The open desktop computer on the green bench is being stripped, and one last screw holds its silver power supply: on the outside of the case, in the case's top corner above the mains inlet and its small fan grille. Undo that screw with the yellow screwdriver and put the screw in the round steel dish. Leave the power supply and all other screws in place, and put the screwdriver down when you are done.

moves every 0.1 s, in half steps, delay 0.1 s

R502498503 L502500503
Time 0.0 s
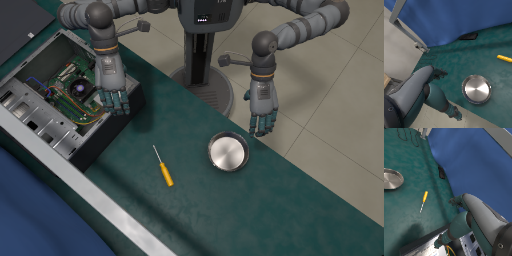C570 R454684345500600500512500401096t515488623i521606624m504606625r487607622l472604602e412675407 L546692331500600500489500599096t515512623i521394624m504394625r487393622l472396602e600654392

R502504503 L502504503
R501518502e501518497 L501518502e499520498
R501534502e501536497 L501536502e498538497
R501546502e500542500 L501546502e499544498
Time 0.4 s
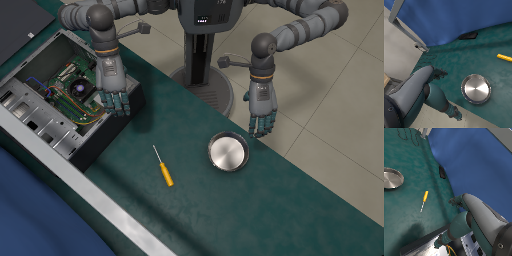C570 R454687345500600500512500401096t515488623i521606624m504606625r487607622l472604602e412676407 L546696331500600500488500599096t515512623i521394624m504394625r487393622l472396602e600655392

R502546503e500542500 L501544502e499544498
R502542503e501542497 L502542503e499544498
R502534503e503540493 L502534503e499540498
R501520502e505530490 L504520502e497530499
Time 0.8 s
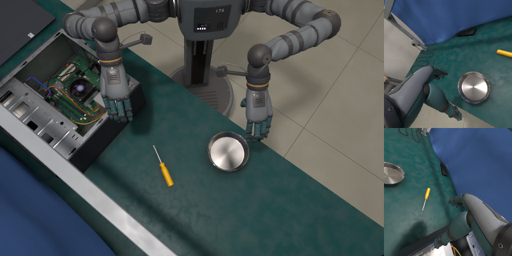C570 R454697345500600500512500401096t515488623i521606624m504606625r487607622l472604602e412686408 L546706331500600500489500599096t515512623i521394624m504394625r487393622l472396602e600665392

hold
hold
R502498503
hold
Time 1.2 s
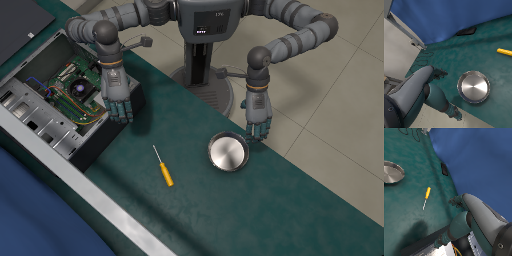C570 R454699345500600500512500401096t515488623i521606624m504606625r487607622l472604602e412690407 L546707331500600500488500599096t515512623i521394624m504394625r487393622l472396602e600669392

hold
L482510494498506501500t500495501i500505501m500506500r500506500l500504502
L460520485494514501500t500489501i500511501m500511500r500511500l500508504
L441530477492520502500t500489501i500512501m500512500r500512500l500508504
L428538471492524502500t500487500i500512500m500512500r500512500
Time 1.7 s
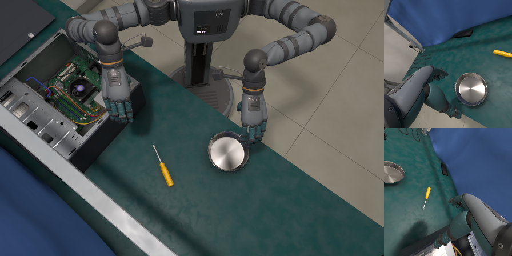C570 R454699345500600500512500401096t515488623i521606624m504606625r487607622l472604602e412690407 L541709329500600498494502600093t515507624i521400625m504399625r487399622l472399604e598670390

L422540468492526502500t500488500i500511500m500512500r500512500l501506503
L420540469490526504500t500488500i500511500m500512500r500512500l501509503
R504498502 L420540469488528503500t500489500i500505500m500503500r500507500l501510502
L419540468488528503500t500498500i500501500m500501500r500501500l500505501
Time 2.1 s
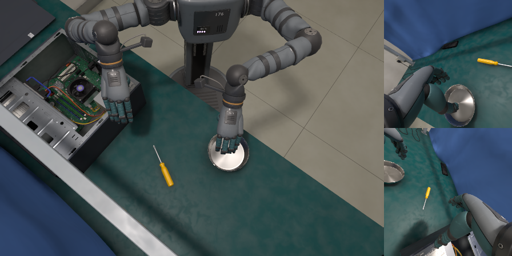C570 R454699345500600500512500401096t515488623i521606624m504606625r487607622l472604602e412690407 L524718322497600493513507599063t515492624i521415626m504414625r488414622l472408608e588676383

L419540468490528504500t500497500i500502500m500502500r500502500l500504500
L419542468490528504500t501484498i500510499m500507499
L419542468490526504500t500499500i500502500m500502500r500502500
L421540467489526505500t500503500m500501500
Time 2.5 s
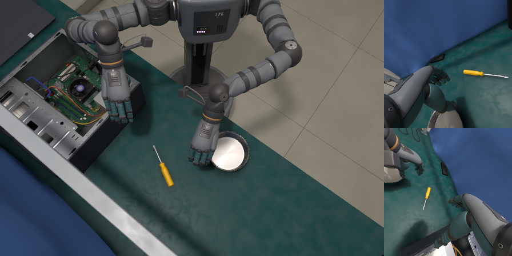C570 R454699345500600500512500401096t515488623i521606624m504606625r487607622l472604602e412690406 L505728314493599487534515593051t515485624i521419625m504418625r488418622l473416609e576683378

L422538468489526505500
L427536470490526504500
L440528476492520502500
L459520483492514502500
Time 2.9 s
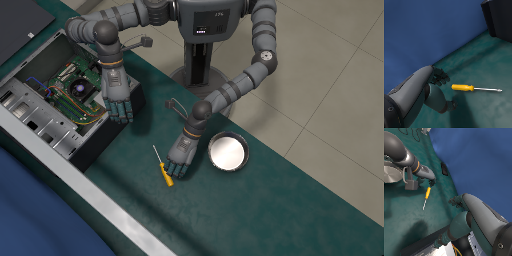C570 R454699345500600500512500401096t515488623i521606624m504606625r487607622l472604602e412690406 L487737306488598483552521583053t515487624i521419626m504419625r488418622l473416609e559692377

L479510492494508501500
hold
hold
hold
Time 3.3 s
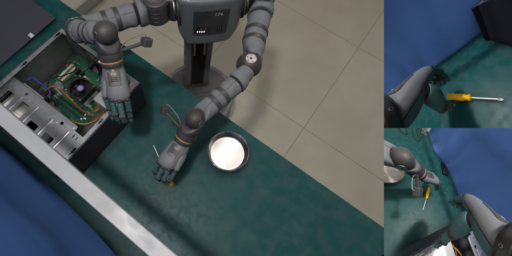C570 R454699345500600500512500401096t515488623i521606624m504606625r487607622l472604602e412690406 L481740303486597480557524578054t515487624i521419626m504419625r488418622l473416609e550696378

hold
hold
L504498507
L505498509
L507498507
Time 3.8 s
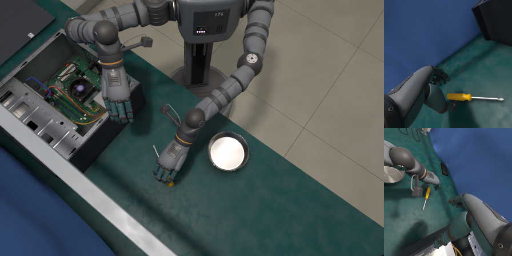C570 R454699345500600500512500401096t515488623i521606624m504606625r487607622l472604602e412690406 L481740303486597480557525578054t515487624i521419626m504419625r488418622l473416609e551696378

hold
hold
hold
L500516504
L499536503
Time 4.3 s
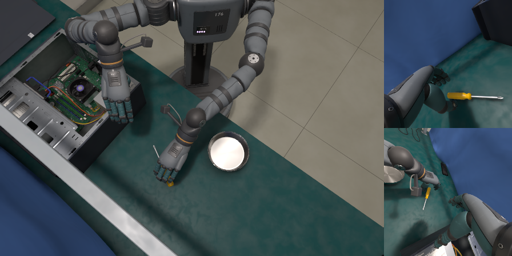C570 R454699345500600500512500401096t515488623i521606624m504606625r487607622l472604602e412690406 L482740304486597480557524579054t515487624i521419626m504419625r488418622l473416609e552696378

L499544503
L500540504
L503532505500500500500
L503524505
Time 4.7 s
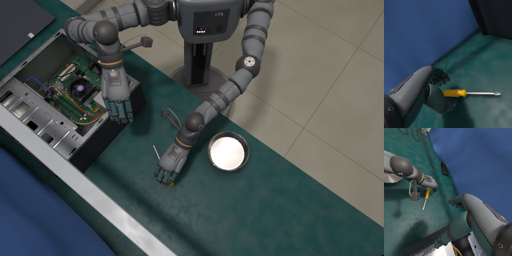C570 R454699345500600500512500401096t515488623i521606624m504606625r487607622l472604602e412690406 L481748303486597480557524579054t515487624i521419626m504419625r488418622l473416609e550701379

L503512505
hold
hold
L502502503
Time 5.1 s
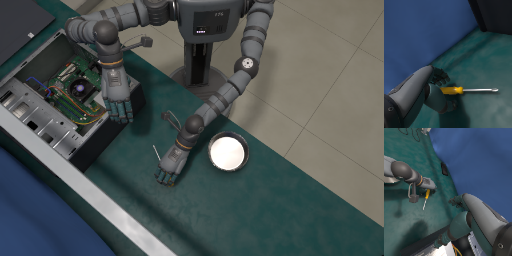C570 R454699345500600500512500401096t515488623i521606624m504606625r487607622l472604602e412690406 L481752303486597480557524578054t515487624i521419626m504419625r488418622l473416609e549703379

L502506503
hold
hold
L503504505t500495500i500506500m500505500r500506500l500506500
L503506505t500489500i500511500m500511500r500511500l500511500
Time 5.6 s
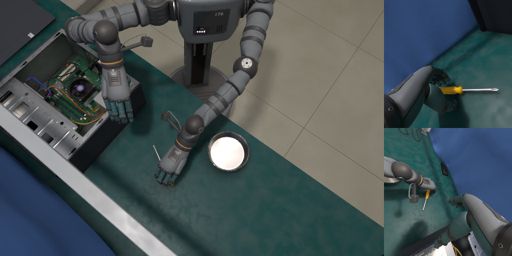C570 R454699345500600500512500401096t515488623i521606624m504606625r487607622l472604602e412690406 L481753303486597480557524578054t515487624i521419626m504419625r488418622l473416609e548703379

Lt500488500i500512500m500512500r500512500l500512500
Lt500489500i500513500m500512500r500512500l500511500
Lt500490500i500512500m500512500r500499500l500512500
Lt500491500i500506500m500499500l500505500
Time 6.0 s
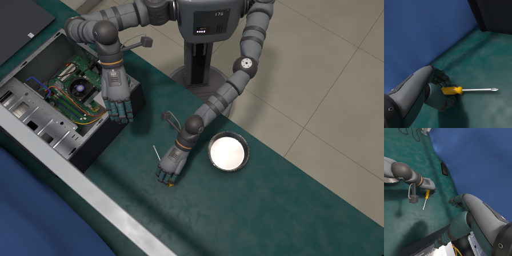C570 R454699345500600500512500401096t515488623i521606624m504606625r487607622l472604602e412690406 L481753303486597480557525578031t515476624i521431626m504430625r487427622l473429609e548703379

Lt500499500i500501499m500501499r500502499l500505500
Lt501498499i500502499m500504498r500502499l500503500
Lr500501500
Lt501495498i500505499m500507499r500501500l500504500
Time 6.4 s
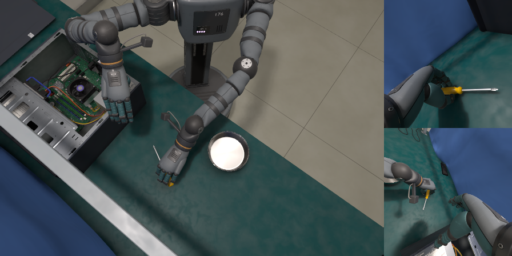C570 R454699345500600500512500401096t515488623i521606624m504606625r487607622l472604602e412690406 L480753303486597480557525578023t515471624i521437625m504431625r487426622l472437609e548703379

hold
hold
Lr500501500
Lt500497500
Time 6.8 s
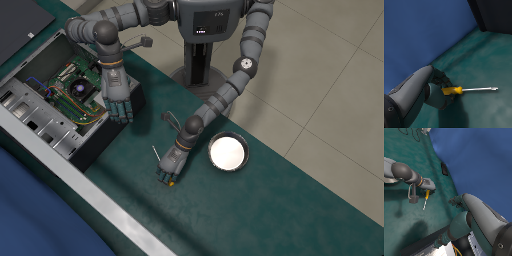C570 R454699345500600500512500401096t515488623i521606624m504606625r487607622l472604602e412690406 L480753303485597480557525578020t515470623i521439625m504433626r487427622l472440609e548703379

hold
Lr500501500
hold
hold
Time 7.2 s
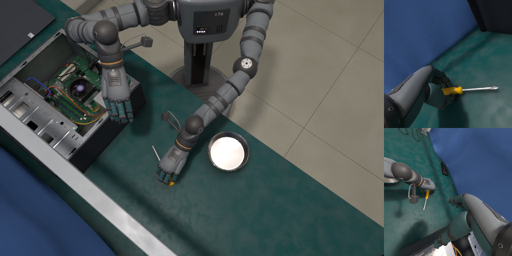C570 R454699345500600500512500401096t515488623i521606624m504606625r487607622l472604602e412690406 L481753303485597480557525578020t515470624i521439625m504433626r487428622l472441609e549703379

L508482509r500501500
L511460514
L510452513t501496499i500503500m500503500r500501500l500497500
L509460511t501496499i500503500m500502500r500501500
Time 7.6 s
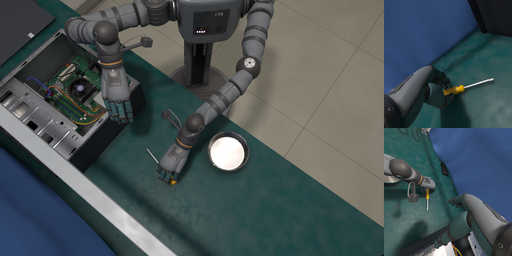C570 R454699345500600500512500401096t515488623i521606624m504606625r487607622l472604602e412690406 L481749304486597480557525578014t515468623i521442624m504437625r487429622l472441609e552701378

L505476509t500502501i500498501m500501501r500502500
Lt500498500i499500500m500501500r500508500
Lt501485495i499507497m500504498r500510500
L502498503t500499501i500498501m500501500r500503500
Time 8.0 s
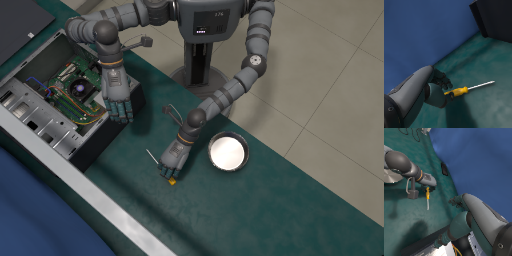C570 R454699345500600500512500401096t515488623i521606624m504606625r487607622l472604602e412690406 L482744305486597480557524579012t515467624i521442625m504439625r487432622l472438609e554697378

Lt500494498i500503499m500503499r500504500
Lt499508503i501494502m500499501
Lt500509502i500493501m500495501r500499500l500496500
L501502502t499516502i500486501m500489501r500491500l500491500
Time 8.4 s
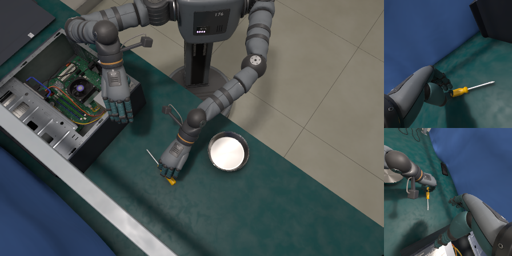C570 R454699345500600500512500401096t515488623i521606624m504606625r487607622l472604602e412690406 L482743305486597480557524579003t516460622i521444624m504442624r487439622l472438609e554697378

L498506501500502500500t500517501i500484501m500485501r500487500l499486500
L497508502t500514500i500487500m500487500r500487500l500488500
L498510501500502500500l500492500
L497510499
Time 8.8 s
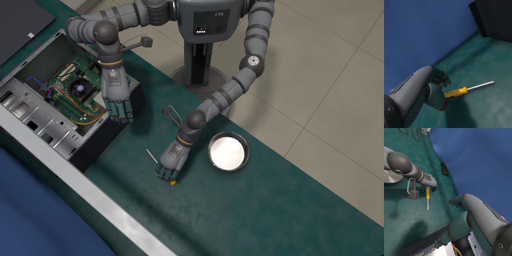C570 R454699345500600500512500401096t515488623i521606624m504606625r487607622l472604602e412690406 L482745305486597481558524578037t515479625i521427626m504427626r487427622l472425609e553698378

L497508499500502500500
L498506501i500499500
L499506503
L502510503
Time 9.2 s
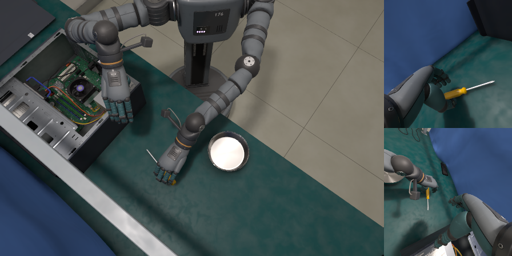C570 R454699345500600500512500401096t515488623i521606624m504606625r487607622l472604602e412690406 L481747303486597481559524577044t515483624i521424625m504424625r487423622l472422609e549700379

L503516505
L503518505
L503516505
L503512505
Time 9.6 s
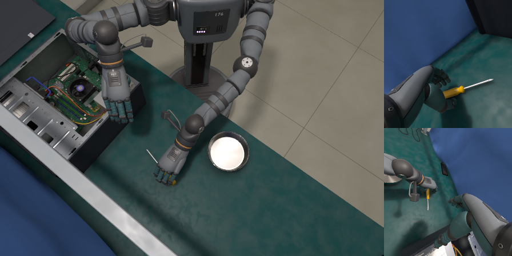C570 R454699345500600500512500401096t515488623i521606624m504606625r487607622l472604602e412690406 L480750303486597481559524577044t515483624i521424625m504424625r487423622l472422609e548702379

L503508505
hold
hold
Lt500499500i500501500m500501500r500501500
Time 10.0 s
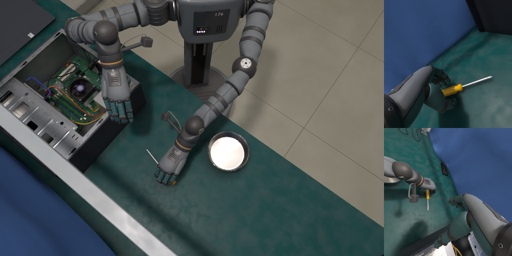C570 R454699345500600500512500401096t515488623i521606624m504606625r487607622l472604602e412690406 L480753303486597481559524577044t515483624i521424625m504424625r487423622l472422609e548703380

Lt500494500i500506500m500506500r500507500l501505500
L503500505t500489500i500511500m500511500r500511500l501510500
Lt501490498i500505499m500502499r500506500l500506500
L501500506t500499500i500501500m500501500l500500499
L501500506t500498500i500503500m500503500r500502500l500502500
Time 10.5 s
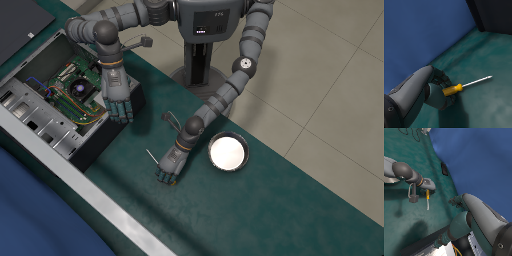C570 R454699345500600500512500401096t515488623i521606624m504606625r487607622l472604602e412690406 L480753303486597481559524577027t516473624i521432625m504430625r487432622l472429610e548703380

L504502507t500492498i500506499m500505499l500503500
L506500510502502499500t502475492i500515496m500508498l500504500
L509500515505500497500t504463484i499521493m500511496r501506498
L513500520507500496500t503476490i499514495m500509497l500505500
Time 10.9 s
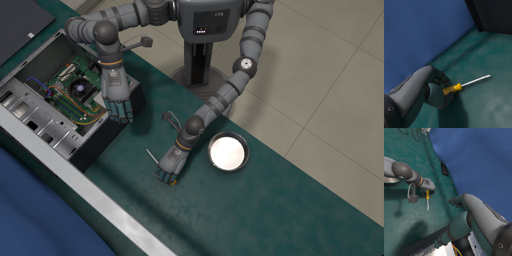C570 R454699345500600500512500401096t515488623i521606624m504606625r487607622l472604602e412690406 L481753304486597482559523577012t516463621i521438624m504434624r487433622l472432609e548704379

L516502526509500492500t501490497i499512497r501506498l500506500
L517506532513500490500t500500501i500508498m501505499r500502500
L520508532514500492500t499506503i501506499m501503500r499499501
L520510532514500492500t498510503i501503499m501501500r499497501
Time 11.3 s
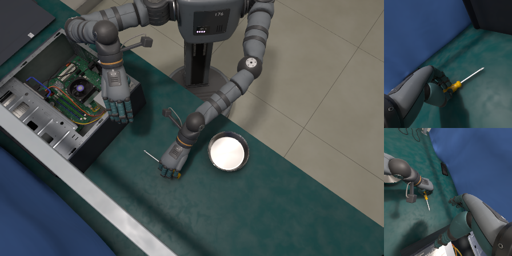C570 R454699345500600500512500401096t515488623i521606624m504606625r487607622l472604602e412690406 L483752309491599488560515578008t516459621i520437625m504436624r488437621l472437609e552701378

L520512532513498490500i501502499m500501500r500498501
L516510526511500491500t500506502i500501500
L512508519509500495500i500499500m500500501
L508506514t500505501i500497501m500499501r500499500l500494500
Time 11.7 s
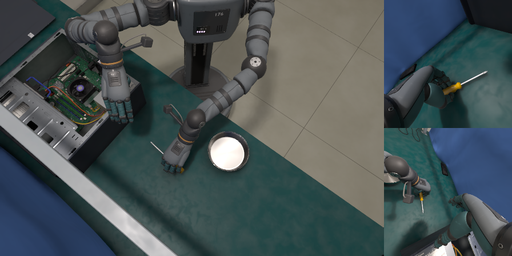C570 R454699345500600500512500401096t515488623i521606624m504606625r487607622l472604602e412690406 L486753314497600495561506579017t515468623i521437625m504435625r488434622l472438609e555699378

L508506509503500498500
L506504506
Lm500501500
Lt500497500m500501500l500503500
Lt500495500l500505500
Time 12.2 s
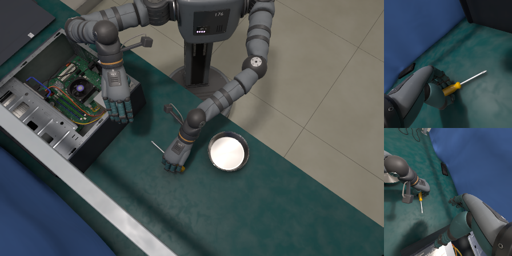C570 R454699345500600500512500401096t515488623i521606624m504606625r487607622l472604602e412690406 L487754314498600497561504579024t515472624i521434625m504433626r488433622l472432609e555699377

L505502504r500501500l500505500
Lt500501500i500501500
Lt501496498i500504499m500503499
Lr500502499
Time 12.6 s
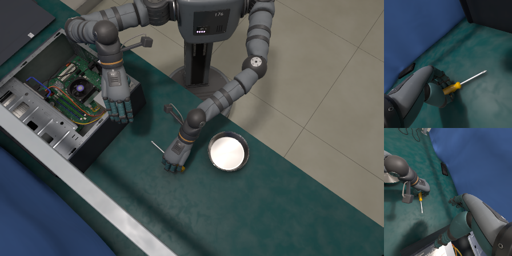C570 R454699345500600500512500401096t515488623i521606624m504606625r487607622l472604602e412690406 L487754314498600497561504579020t515468624i521434626m504433626r488433622l472437609e555699377

Lt501494499i500504499m500503499l500501500
hold
Lt500497500
Li500504499
Lr500500501
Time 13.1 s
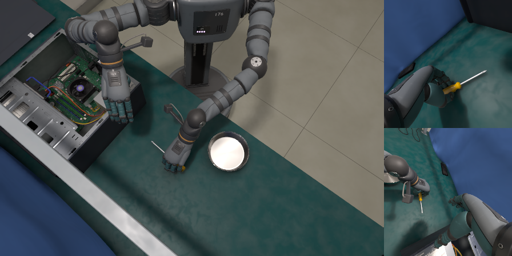C570 R454699345500600500512500401096t515488623i521606624m504606625r487607622l472604602e412690406 L487754315498600497561504579016t515466624i521436625m504434625r488434621l472438609e555699377

L502498503t500497499
L503476505
L502452508503496501500m500503500r500502499
L502442527517478504500t500497499m500502500
L503444547534460505500t500497499i500501500r500502499
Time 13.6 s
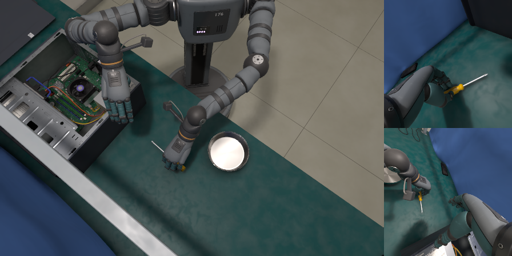C570 R454699345500600500512500401096t515488623i521606624m504606625r487607622l472604602e412690406 L487747316497600500558502581011t515464623i521439624m504436625r488435622l472438609e556696377

L505456561543450504500t500504501i500498501m500501500r500502500
L504468568546446507500t500500501i500499501r500504501
L507472569549442507500t502486495i499507498m500505498
L510472569551442506500t500502501i500500501m500501500r500501500
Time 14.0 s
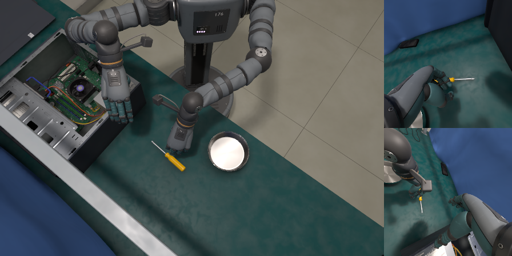C570 R454699345500600500512500401096t515488623i521606624m504606625r487607622l472604602e412690406 L487738330487595529523474594011t515464623i521438625m504438625r488438622l472438609e556689377

L508474570551442506500t500498500i500502500m500501500r500501500
L508474570549442507500t501491497i500506498m500503499
L507484550534460505500t500503501i500501500m500499501
L504494521t499508502i500498501m500500501
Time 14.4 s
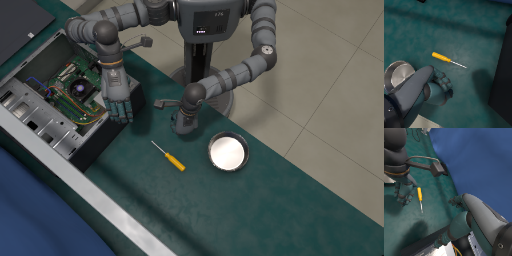C570 R454699345500600500512500401096t515488623i521606624m504606625r487607622l472604602e412690406 L488732345464578551487442580000t516455621i521444624m504441624r488440622l472438609e559686377

hold
hold
L502504492493508500500t500508501i500494500m500495500r500494500l500494500
L502508480483520499500t500512500i500489500m500489500r500491500l500490500
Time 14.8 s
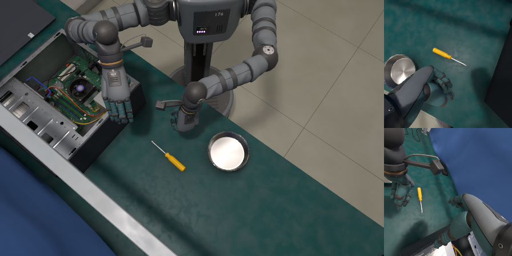C570 R454699345500600500512500401096t515488623i521606624m504606625r487607622l472604602e412690406 L488732346463577552486440579011t515466624i521440625m504440625r488440622l472438609e560686377

L500512469476530499500t500516500i500484500m500485500r500485500l499484500
L497516462472536496500t500513500i500487500m500487500r500487500l500487500
L498518459467540497500l501492500
L497518457466542498500l501497500
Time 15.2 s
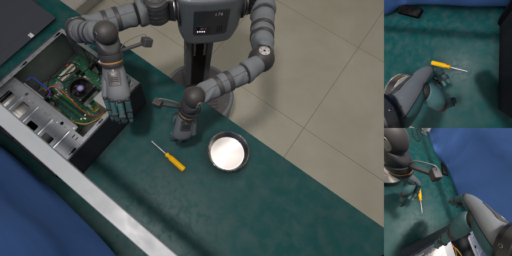C570 R454699345500600500512500401096t515488623i521606624m504606625r487607622l472604602e412690406 L488735338477587543505457590043t515482624i521424625m504424625r488424622l472422609e558687377

L500518455466544498500
L500518458467544497500
L500518458466542498500
L500518458466542498500
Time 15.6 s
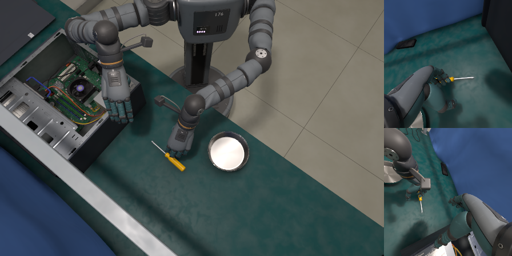C570 R454699345500600500512500401096t515488623i521606624m504606625r487607622l472604602e412690406 L488740327491596525536480591046t515484624i521423625m504423625r488422622l472420609e556690377

L501518460467540497500
L501518464470538497500
L502516473476532499500
L502510480481522500500
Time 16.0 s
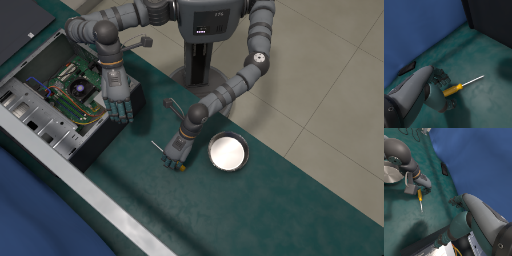C570 R454699345500600500512500401096t515488623i521606624m504606625r487607622l472604602e412690406 L488744317497600504562499579046t515484624i521423625m504423625r488422622l472420609e556694377

L502504492490510499500
hold
hold
L502498503
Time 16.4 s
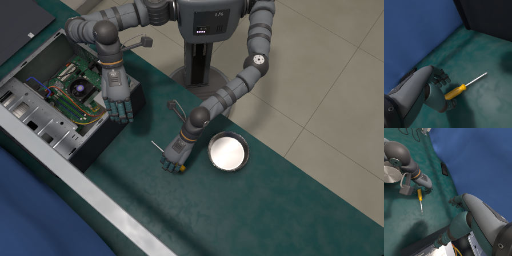C570 R454699345500600500512500401096t515488623i521606624m504606625r487607622l472604602e412690406 L488745314498600498567503574046t515484624i521423625m504423625r488422622l472420609e556696377

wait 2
L500512504
L498526504
L499530503
L502524503498502501500
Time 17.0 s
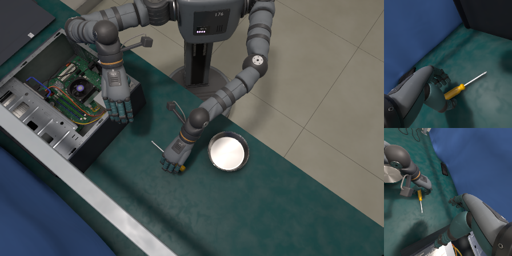C570 R454699345500600500512500401096t515488623i521606624m504606625r487607622l472604602e412690406 L487748314498600498567503574046t515484624i521423625m504423625r488422622l472420609e555698377

L503520505
L502518503
L502510503
hold
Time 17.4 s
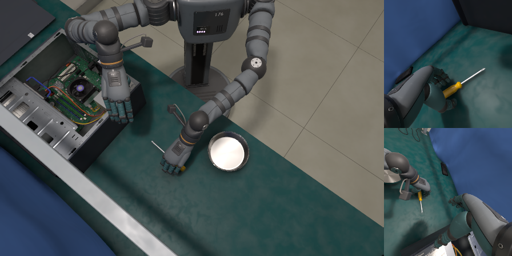C570 R454699345500600500512500401096t515488623i521606624m504606625r487607622l472604602e412690406 L487754314498600497568504574046t515484624i521423625m504423625r488422622l472420609e555701378

hold
L502502503
L502506503
hold
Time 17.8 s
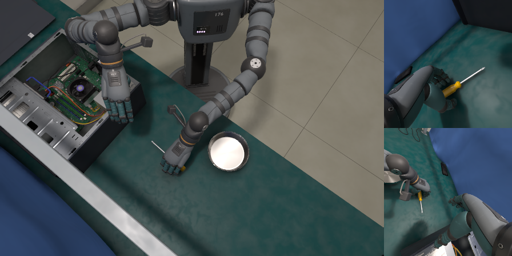C570 R454699345500600500512500401096t515488623i521606624m504606625r487607622l472604602e412690406 L487754314498600497568504574047t515484624i521423625m504423625r488422622l472420609e555701378

hold
Lt500496500i500503500m500503500r500503500l500502500
Lt500491500i500508500m500508500r500509500l500508500
Lt500487500i500512500m500512500r500513500l500511500
Lt500487500i500512500m500512500r500513500l500511500
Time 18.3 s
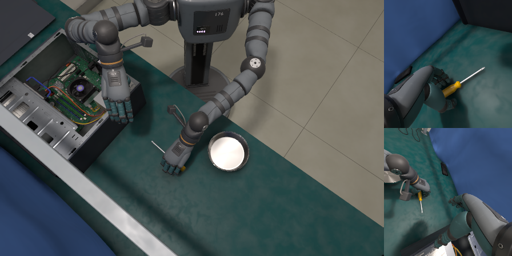C570 R454699345500600500512500401096t515488623i521606624m504606625r487607622l472604602e412690406 L487754314498600498567503574043t515483625i521426625m504425625r488425622l472423609e554701378

Lt500488500i500510500m500511500r500506499l500511500
Lt500494500i500505500m500505500r500505499l500505500
Lt500493499i500504500m500504500l500504500
Lt501492498i500503499m500502499r500505500l500504500
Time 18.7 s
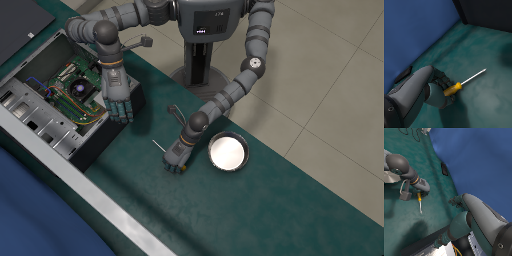C570 R454699345500600500512500401096t515488623i521606624m504606625r487607622l472604602e412690406 L487754314498600498567503574021t515473625i521438626m504438626r488437621l472436609e554701378

Lt502480494i499509497m500505498r500506500l500506500
Lt503470488i499514494m500508496
Lt503472489r500503499
Lt502473490i500515495m501508497r501505498l501502500
